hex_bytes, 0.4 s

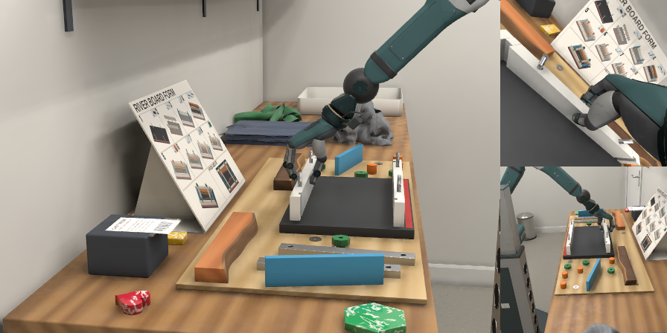R 117 388 1533, -1 100 4, -99 -2 16, 15, tips 16 32 124, 21 62 125, 5 62 125. Base. Camera 462, 0 23 97, 100 1 0

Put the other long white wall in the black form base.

8017FE83E800800800D4D7F670284D7FE8A18317FE877827800800800
